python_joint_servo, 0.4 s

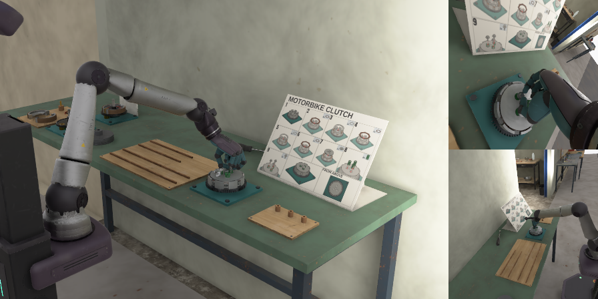R joints -21 28 -37 91 -15 42 59, 590 -132 60, -1 2 -100, 52 -85 -2, 1, tips 15 36 105, 18 59 107, 6 44 63, -10 41 56, -22 42 51. Torso joints 540. Base. Camera -635 -1314 787, 66 66 -36, 70 -71 0
arm.servo_j([-0.367, 0.495, -0.640, 1.582, -0.259, 0.741, 1.029])
arm.gripper.move(0.001)
arm.move_thumb(0.015, 0.036, 0.105)
arm.move_index(0.018, 0.059, 0.107)
arm.move_middle(0.006, 0.044, 0.063)
arm.move_ring(-0.010, 0.041, 0.056)
arm.move_little(-0.022, 0.042, 0.051)
torso.move(0.540)
base.move(0.000, 0.000, 0.000)

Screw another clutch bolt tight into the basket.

arm.servo_j([-0.450, 0.585, -0.730, 1.501, -0.261, 0.907, 1.279])
arm.gripper.move(0.000)
arm.move_thumb(0.018, 0.042, 0.102)
arm.move_index(0.020, 0.052, 0.103)
arm.move_middle(0.006, 0.045, 0.063)
arm.move_ring(-0.010, 0.042, 0.056)
arm.move_little(-0.021, 0.041, 0.051)
